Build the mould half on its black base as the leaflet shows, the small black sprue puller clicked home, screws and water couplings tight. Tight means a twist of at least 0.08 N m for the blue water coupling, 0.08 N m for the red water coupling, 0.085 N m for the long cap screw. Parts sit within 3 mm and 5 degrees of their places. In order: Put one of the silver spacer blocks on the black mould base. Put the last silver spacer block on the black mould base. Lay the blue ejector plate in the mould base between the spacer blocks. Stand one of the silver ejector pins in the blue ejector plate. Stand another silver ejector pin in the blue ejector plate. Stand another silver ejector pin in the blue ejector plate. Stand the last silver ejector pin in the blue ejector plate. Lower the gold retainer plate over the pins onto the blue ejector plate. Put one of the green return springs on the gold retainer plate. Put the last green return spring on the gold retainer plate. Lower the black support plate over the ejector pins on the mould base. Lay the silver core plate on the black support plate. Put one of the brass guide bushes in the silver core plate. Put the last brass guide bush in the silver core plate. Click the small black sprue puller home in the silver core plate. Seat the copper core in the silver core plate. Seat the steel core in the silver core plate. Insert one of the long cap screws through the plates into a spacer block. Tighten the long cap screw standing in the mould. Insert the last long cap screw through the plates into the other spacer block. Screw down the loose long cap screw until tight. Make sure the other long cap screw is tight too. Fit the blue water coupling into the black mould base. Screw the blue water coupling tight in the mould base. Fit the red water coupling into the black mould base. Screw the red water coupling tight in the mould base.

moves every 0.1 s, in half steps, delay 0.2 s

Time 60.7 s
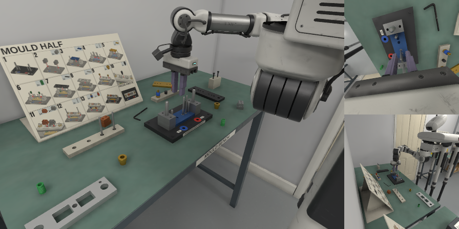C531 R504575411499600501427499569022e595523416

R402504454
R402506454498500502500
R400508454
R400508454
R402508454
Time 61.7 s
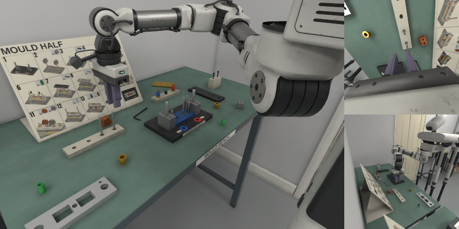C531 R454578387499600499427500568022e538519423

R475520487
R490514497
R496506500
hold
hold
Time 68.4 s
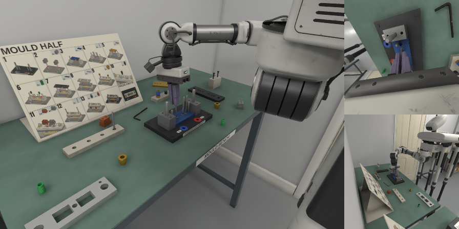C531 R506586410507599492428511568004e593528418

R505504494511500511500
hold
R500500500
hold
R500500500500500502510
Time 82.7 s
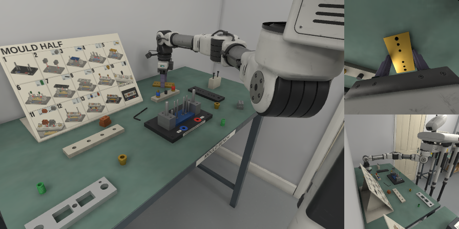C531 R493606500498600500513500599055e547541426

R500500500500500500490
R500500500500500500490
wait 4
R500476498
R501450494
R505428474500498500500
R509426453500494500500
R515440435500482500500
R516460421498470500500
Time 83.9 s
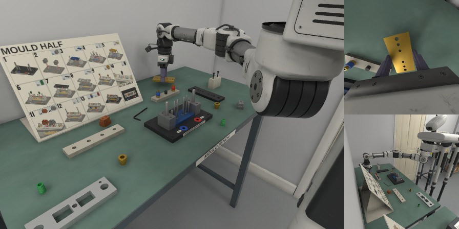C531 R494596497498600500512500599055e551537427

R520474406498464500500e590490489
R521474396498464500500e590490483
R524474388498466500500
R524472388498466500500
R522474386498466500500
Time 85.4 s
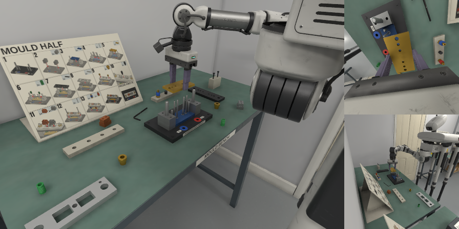C531 R510574418499600500431499572055e601524413

R504526480
R501518494498500500500
hold
R500500500
R500500500
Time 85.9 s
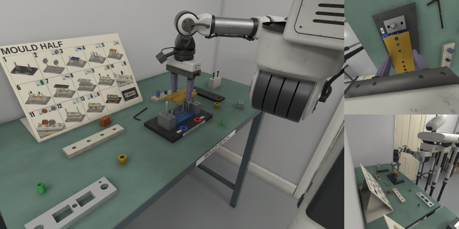C531 R511579413499600500428499569055e603526412

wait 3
R502500500
R502504500
R502510500
R500514498500498498500
R500520498
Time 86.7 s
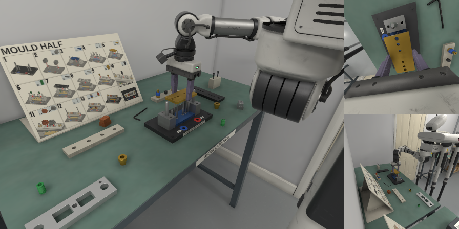C531 R511580413499600500428499569055e603526412

R500526500502500500500
R500534500
R500542500
R500546500
R500546500
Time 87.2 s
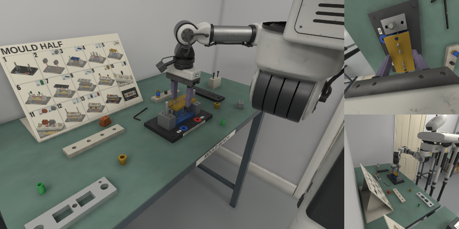C531 R511587413499600501428499569055e603529413

R500542500e500528502
R500536500
R500526500
R500516500
R500508500
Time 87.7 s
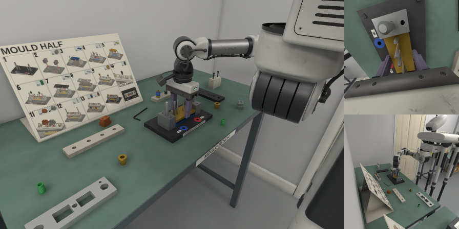C531 R511598413499600501428499569055e602535413

hold
R500502500500500500500
hold
R500502500500500500510
R500502500500500500509
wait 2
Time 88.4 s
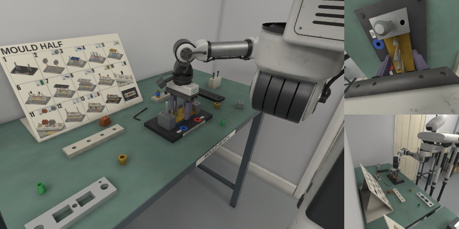C531 R511599413499600500428499569055e602536413

hold
hold
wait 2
R498476498
R495450493
R478434478
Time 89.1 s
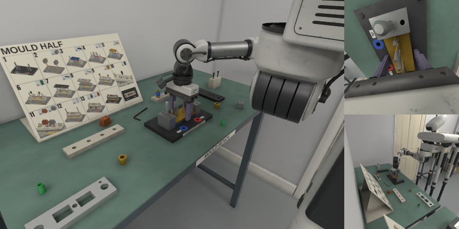C531 R511599413499600500428499569064e602535413

R456436457
R434460437
R421488426
R416504419
R414508417
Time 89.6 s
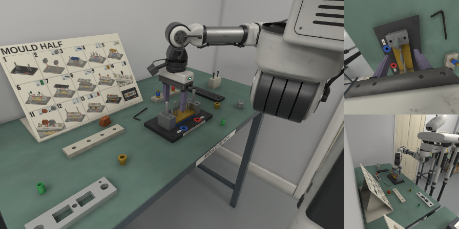C531 R501586403499600500428499569064e588528420

R414508417
R416508419e369502519
R416506419
R416506419498498500500
R414506417
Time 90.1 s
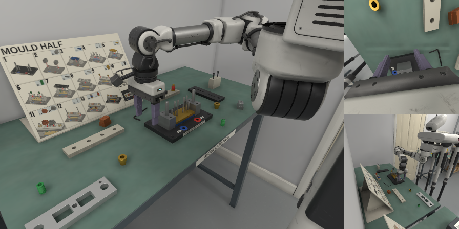C531 R481588383499600500428499569064e562526426

R414508417
R414508419
R416506419
R416506419
R416506419
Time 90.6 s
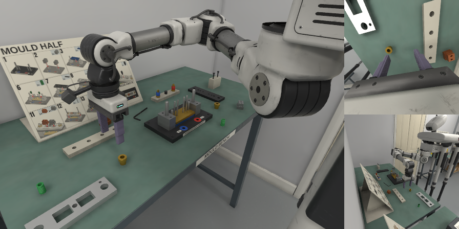C531 R459590362500600499427501569064e528526422

R416508419
R416508419
R423510424
R434514435
R454518457
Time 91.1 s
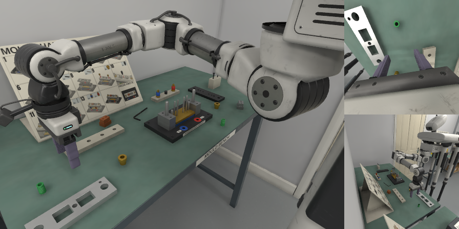C531 R438591341500600499427501569064e500527407

R474520477
R489514493
R496506498
hold
hold
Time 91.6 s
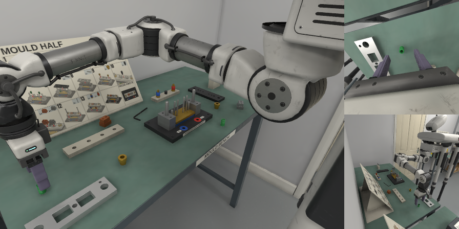C531 R428595330500600499427501569064e489530398

hold
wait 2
R502522502500500500467e502518504
R504542502500500502500
R504544502
R500530500
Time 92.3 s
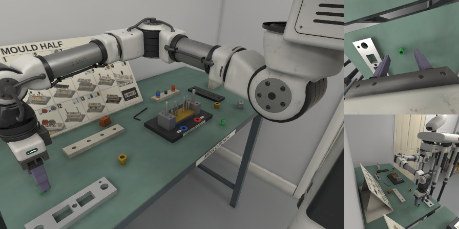C531 R428598330500600499427501569064e489531398

R500516500
hold
hold
hold
hold
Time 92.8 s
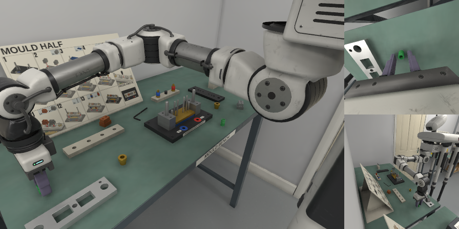C531 R428604331499600499427500569031e489534399

hold
R500500500500500500469
hold
hold
hold
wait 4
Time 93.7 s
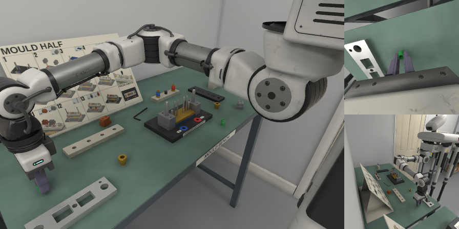C531 R428604331499600499427500569013e489534399

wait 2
R505482507
R516464516
R538460536
R559468556
R571470570
R577470572
R577472574
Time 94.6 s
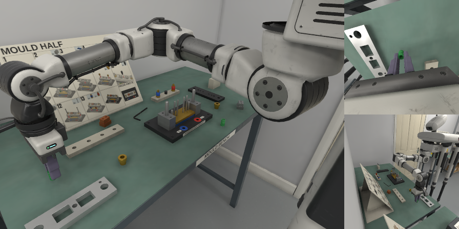C531 R437596339498600499427500569013e501529409

R577472574
R579472574e606490547
R577470574e610492542
R577472574
R577472572
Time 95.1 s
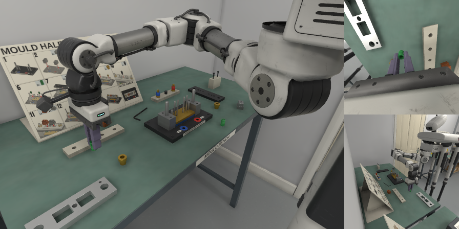C531 R454589357498600499427499569013e522525420

R577472572
R577472574
R577472574
R577472574
R577472574
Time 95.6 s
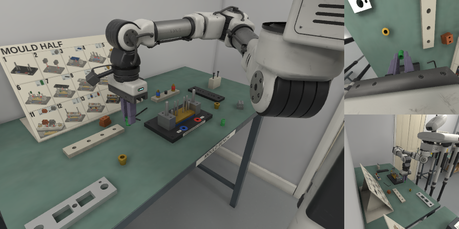C531 R474582376498600499427499569013e552523426

R577472572e611506479
R577470572e607512475
R575474570
R562494561
R547516547
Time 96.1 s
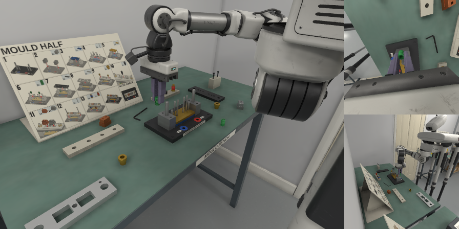C531 R496574397498600499427499568013e587525420

R525526527
R509526509
R500518500
hold
hold
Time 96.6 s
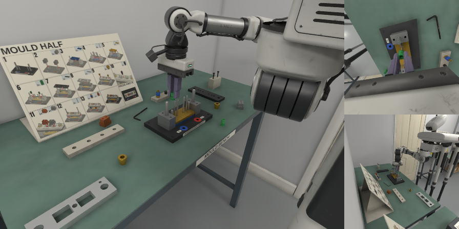C531 R504578405499600499427500569013e595529417

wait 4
R498502500
R498506500500502500500
R498514500
R500522500
R500530498
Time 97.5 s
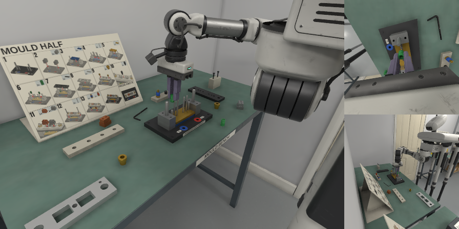C531 R504579405499600500428499569013e594529417

R500534500
R500530500
R500524500
R500524500
R500528500
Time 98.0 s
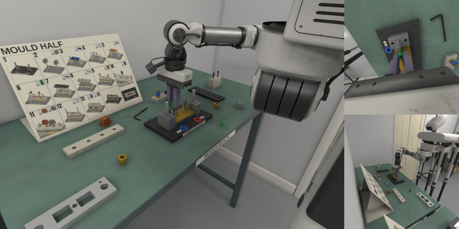C531 R504586405499600499428499569013e595533417

R500532500
R500532500
R500526500
R500518500
hold
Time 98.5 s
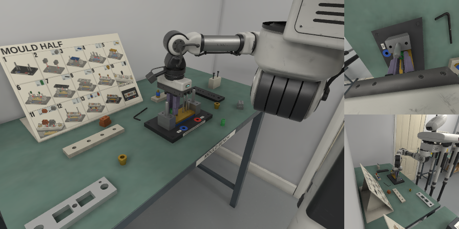C531 R504594405499600499428500569013e595536418

hold
R500502500
hold
R500502500500500500510
R500502500500500500509
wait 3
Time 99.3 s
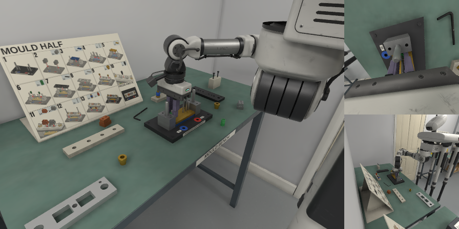C531 R504595405499600500428499569013e595537418

hold
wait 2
R500474500500500500509
R502448500
R512420501
R526412501e524466484
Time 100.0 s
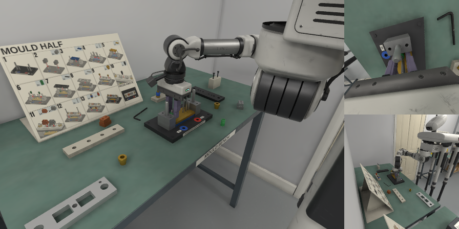C531 R504592405499600500428499569022e595534417

R560440504
R590484505500500500500
R608520509
R610538507
R610546507500498498500
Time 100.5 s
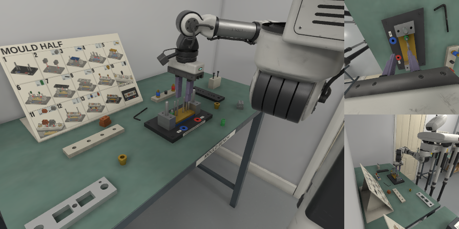C531 R515579406498600500428499569031e606531410

R608546507
R598546508
R582544506
R554538504
R530530501
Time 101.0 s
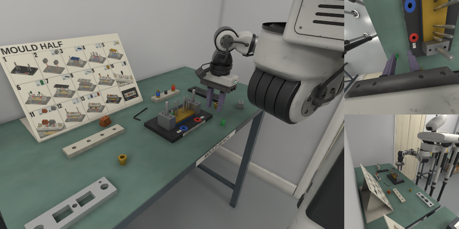C531 R545591408499600501427499569031e633542381

R512518501
hold
hold
hold
hold
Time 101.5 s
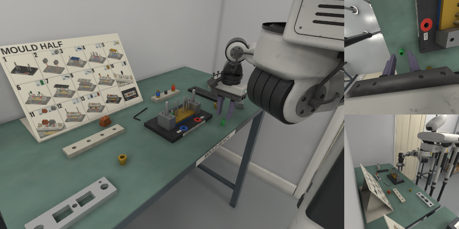C531 R551596409499600501427499569031e636544376

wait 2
R500520500
R502538498
R502540498
R502528500500500498500
R500516500
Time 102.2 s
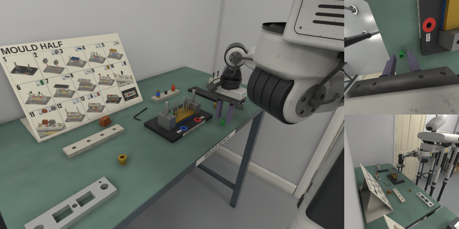C531 R551602409499600500427499569031e636547375

hold
hold
hold
R500500500500500500469
hold
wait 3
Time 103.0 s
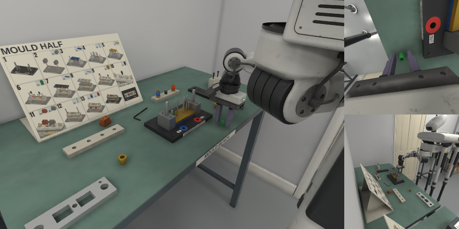C531 R551604409500600501427500569031e636548376

hold
hold
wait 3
R498478502e500494504
R492454503e492484515
R477430508
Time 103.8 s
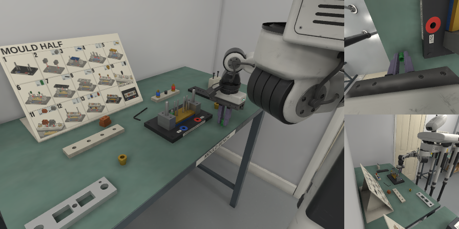C531 R551604409500600501427500569014e636547376

R460420514
R439420524
R424428530
R414438533
R412446533
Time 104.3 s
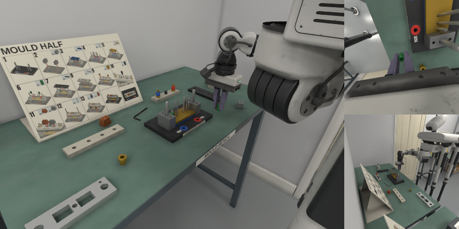C531 R543587411500600501427500569014e630539387

R416462532
R427482529
R450502519
R475516509
R494516503
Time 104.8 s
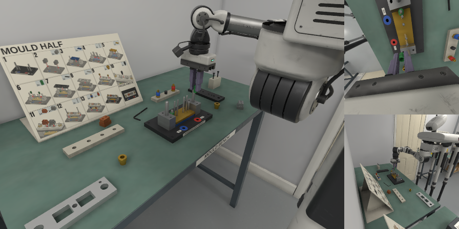C531 R522575419500600500427500569014e611530407

hold
hold
R500500500
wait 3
R500502502
R500506502500500502500
R500514500
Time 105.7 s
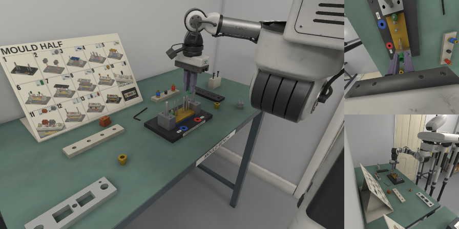C531 R519578421500600500427500569014e608531409

R500522500
R500530500
R500536500
R500532500
R500524500
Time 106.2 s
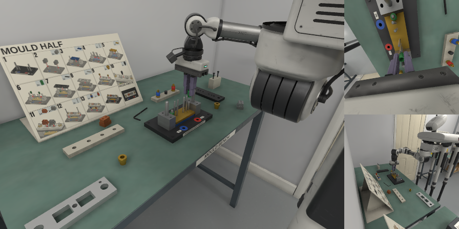C531 R519583421499600500427499569014e609534409

R500524500
R500528498
R500532500
R500532500
R500526500
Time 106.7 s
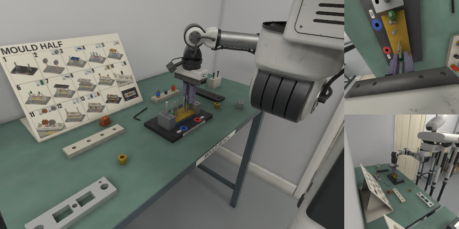C531 R519590421499600500427499569014e609538409

R500518500
hold
hold
hold
R500502500500500500510
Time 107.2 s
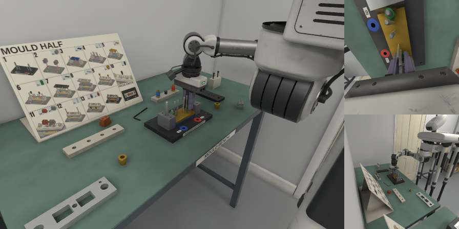C531 R519595421499600500427499569014e609540409

R500502500500500500509
hold
hold
R500500500
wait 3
R500476500500500500540
R500450502500500500540
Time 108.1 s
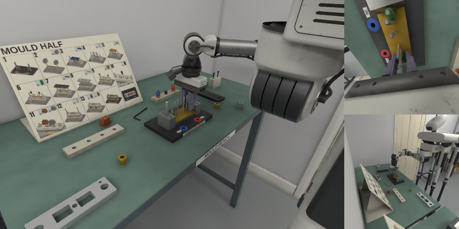C531 R519595421499600500427499569023e609540409

R505424511502500500540e502468498
R512414523500502500540e502466496
R522426544500512500540
R530450561500526500526
R532476564500548500500
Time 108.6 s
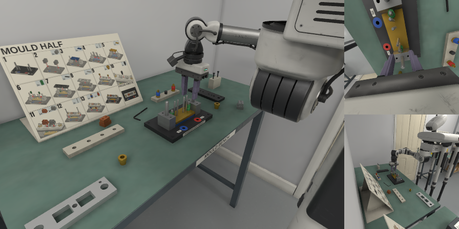C531 R520582423499600501428498569045e610534408

R528498559500566500500
R528514559500576500500
R531524566500578500500
R539534574500578500500
R542544583500578500500
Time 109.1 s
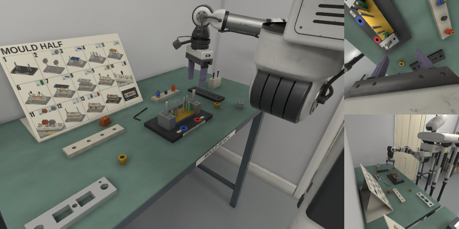C531 R527576438499600501465499594071e612529406

R543548589500578500500
R541550589500578500500
R538546580502578500500
R535542570502574500500
R528538559502556500500e489528511
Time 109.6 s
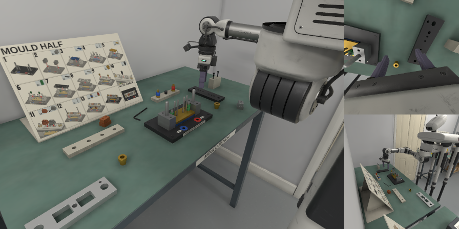C531 R538588461499600500540501592071e611534407

R521538548500536500500e491526511
R513534531500518500500
R510528519
R503516508
hold
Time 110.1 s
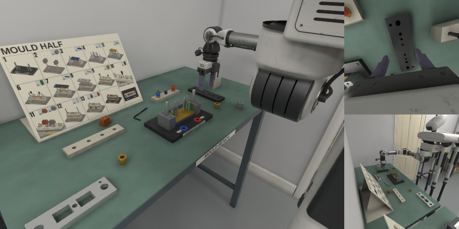C531 R544597473498600500570501571071e609538409

hold
hold
hold
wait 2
R502518500
R502534500
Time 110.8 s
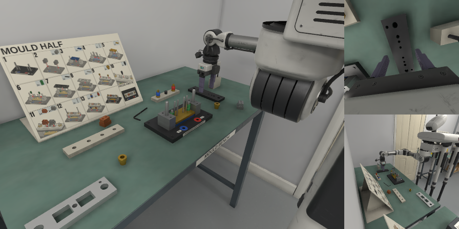C531 R544599474499600501571500571071e609539409

R502536500
R500524500
R498512500
hold
R500500500
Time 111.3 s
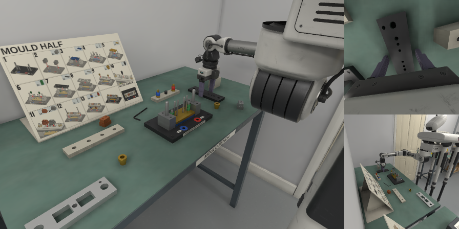C531 R545605474499600501571500571071e609542409

hold
R500500500500500500460
R500500500500500500460
R500500500500500500460
hold
R500500500500500500460
R500500500500500500490
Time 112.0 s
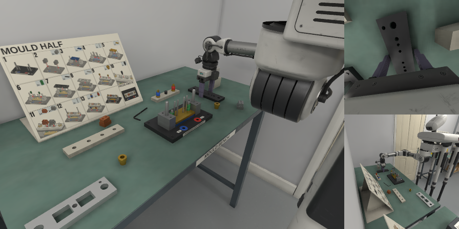C531 R545606474499600501571500571059e609542409

R500500500500500500490
R500500500500500500490
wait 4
R500476500
R496450498
R489416489
R480396476
R468396462
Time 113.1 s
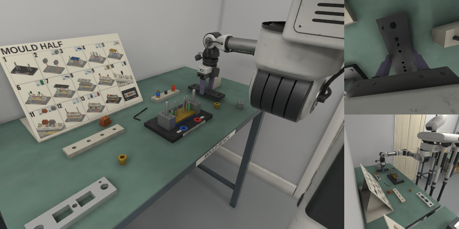C531 R544600474499600500571501571056e609540409

R459410452500504500500
R464440456500518500500
R475462469500530500500
R482478478500538500500
R480480478500538500500
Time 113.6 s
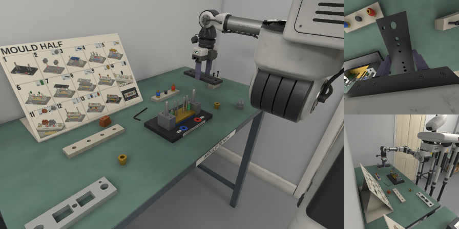C531 R536580464499600501578500562056e609528408

R479480474500538500500e496492502
R477478471500538502500
R475480469500538502500
R473480469500538500500
R471482465500538500500
